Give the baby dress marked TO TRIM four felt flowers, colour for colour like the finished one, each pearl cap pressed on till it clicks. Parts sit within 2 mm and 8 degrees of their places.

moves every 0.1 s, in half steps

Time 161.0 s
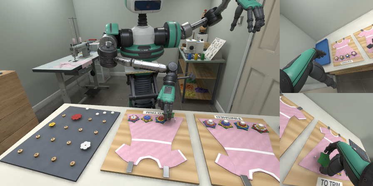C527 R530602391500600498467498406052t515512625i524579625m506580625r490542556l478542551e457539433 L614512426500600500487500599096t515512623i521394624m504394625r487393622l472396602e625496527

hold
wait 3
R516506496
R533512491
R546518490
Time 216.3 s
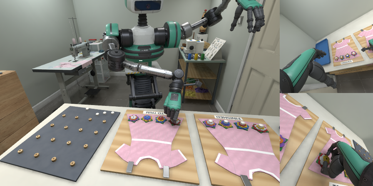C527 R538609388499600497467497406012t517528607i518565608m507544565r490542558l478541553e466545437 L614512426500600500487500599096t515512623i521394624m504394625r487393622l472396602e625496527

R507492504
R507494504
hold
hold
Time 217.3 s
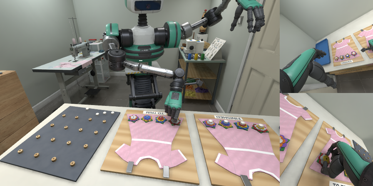C527 R539609388499600497467497406012t517527607i518564608m507544565r490542558l478541553e467544437 L614512426500600500487500599096t515512623i521394624m504394625r487393622l472396602e625496527

R494508497
R496506498
R500504500
R500502500
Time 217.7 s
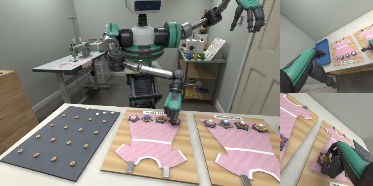C527 R538610388499600497467497406012t517527607i518564608m507544565r490542558l478541553e466545437 L614512426500600500487500599096t515512623i521394624m504394625r487393622l472396602e625496527

hold
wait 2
Rt499501499i500497498
Rt499500500i500499500
Rt500499500i500501500
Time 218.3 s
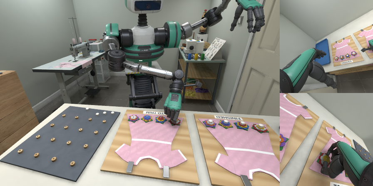C527 R538610388499600497467497406012t517527607i517565608m507544565r490542558l478541553e466545437 L614512426500600500487500599096t515512623i521394624m504394625r487393622l472396602e625496527

Rt500498500i500502500
Rt500497500i500503500
Ri500504500m500500501r500500501l500500501
Rt500499500m500499505r500500502
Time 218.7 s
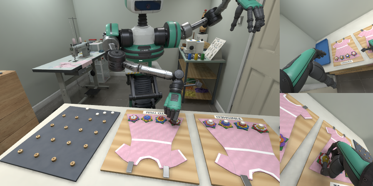C527 R538610388499600497467496406016t517525607i517567608m507544565r490542558l478541553e466545437 L614512426500600500487500599096t515512623i521394624m504394625r487393622l472396602e625496527

Ri500501499m500499507l501498503
Rm500499507r501497504l501498503
Rt500501500m500500505r500497504l501498503
Rl501499503
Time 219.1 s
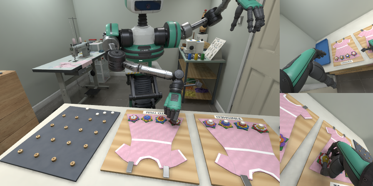C527 R538610388499600497467496406016t517524607i517568608m507543572r490540561l479539556e466545437 L614512426500600500487500599096t515512623i521394624m504394625r487393622l472396602e625496527

Rr500500502l500500502
hold
Rr500501501l500500501
Rr500501501l500500501
R499496501m500500501r500501501
R494480503r500501501l500501501
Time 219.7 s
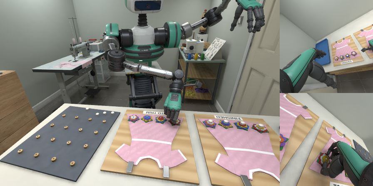C527 R538610388499600497467497406016t517525607i517568608m507543574r490540565l478538559e466545437 L614512426500600500487500599096t515512623i521394624m504394625r487393622l472396602e625496527

R486464505500502500500t500503499i500497500
R451464512500508500500t500502499i500498500m500500499
R418476524500514500500t500504499i500496499m500500497r500500498l501500498
R394488530501518499500t500499500i500499500m499500500r500500501l501500500
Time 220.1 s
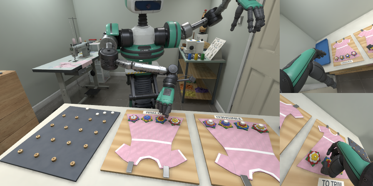C527 R529604391499600496462496407012t517528606i517566607m507543573r490540565l479539559e457542434 L615512426500600500487500599096t515512623i521394624m504394625r487393622l472396602e625496527

R388496533501518499500t500502499i500498499m499500500r500500499e403486492
R386500533501518501500t500500501i500501501m500500502r500500501e402484498
R388500533501516501500t500501500i500498500
R388502533503518500500i500501501
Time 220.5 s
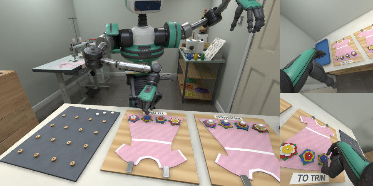C527 R505603399499600497450497413010t517529606i518565608m506543574r490540566l479539559e437540434 L614512426500600500487500599096t515512623i521394624m504394625r487393622l472396602e625497527

R388500533503518500500
R387502534503518503500i500501500
R387502534501518501500
R387502534501518501500
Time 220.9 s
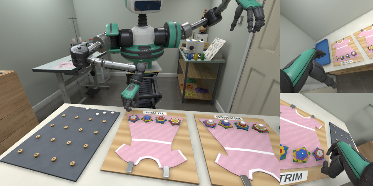C527 R482604405499600497440497420011t517529606i518566608m506543574r490540566l479539559e418539439 L614512426500600500487500599096t515512623i521394624m504394625r487393622l472396602e625496527

R388502533501518501500
R390508532501516501500
R397516530503514500500
R421524524503510500500
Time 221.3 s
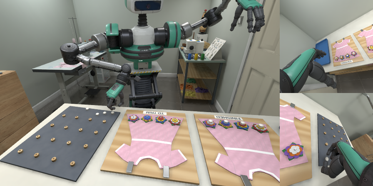C527 R463605411499600498432498426011t517529606i518566608m506543574r490540566l479539559e400537450 L614512426500600500487500599096t515512623i521394624m504394625r487393622l472396602e625496527

R447526517
R474518508
hold
R500500500
hold
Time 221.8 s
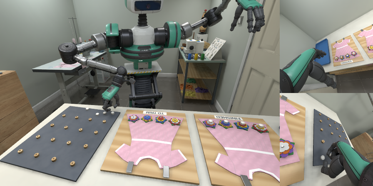C527 R456609414499600499431498428011t517529606i518566608m506543574r490540566l479539559e396537455 L614512426500600500487500599096t515512623i521394624m504394625r487393622l472396602e625496527

hold
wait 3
R500514492
R498528486
R498532489
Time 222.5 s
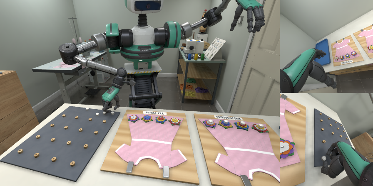C527 R456611413499600499431498428011t517529606i518566608m506543574r490540566l479539559e396538454 L614512426500600500487500599096t515512623i521394624m504394625r487393622l472396602e625496527

R499524496
R501514501
R501506501
hold
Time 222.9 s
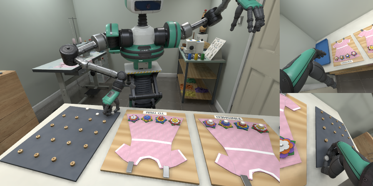C527 R456615412498600499431498428011t517529606i518566608m506543574r490540566l479539559e397539454 L614512426500600500487500599096t515512623i521394624m504394625r487393622l472396602e625496527

hold
Rt500502500i500497500
Rt500505500i500495500
hold
Ri500495500
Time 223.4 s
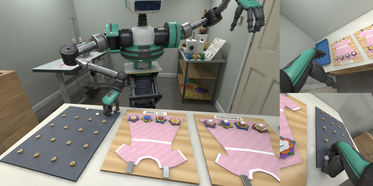C527 R456615412498600499431498428006t517532606i518562608m506543574r490540566l479539559e397539454 L614512426500600500487500599096t515512623i521394624m504394625r487393622l472396602e625496527

Rt500498500i500499499
Rt501501499i501497498m500500497r500500498l500500499
Rt501502498r500500497l500500497
Rt501504498i501497499m500500497
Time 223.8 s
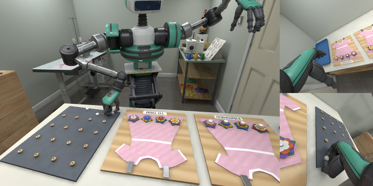C527 R456615412498600499431498428006t518531606i518561607m506543572r490540564l479539558e397539454 L614512426500600500487500599096t515512623i521394624m504394625r487393622l472396602e625496527

Ri500496499m500500497r500500497
Rt500503499m500500497r500500497l501501498
Rm500500497l501501498
Rm500500497r500500497l500501498
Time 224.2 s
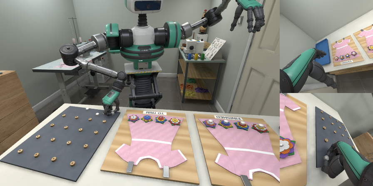C527 R456615412498600499431498428005t518532606i518561608m507543569r490540561l479540555e397539454 L614512426500600500487500599096t515512623i521394624m504394625r487393622l472396602e625496527

R500488500m500500497l500500498
R500468500
R510450493499494499500m500501498r499501499l500501498
R530444485500486500500
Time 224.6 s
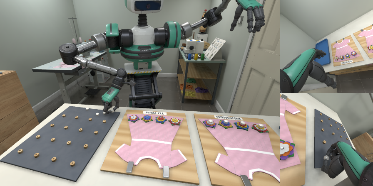C527 R456610411499600499432498427005t518532606i518561608m507544566r490540559l479540553e396538454 L614512426500600500487500599096t515512623i521394624m504394625r487393622l472396602e625496527

R555454474499476501500
R576476464500468500500m500500499r500501499
R589494458500462500500
R592502455500462500500
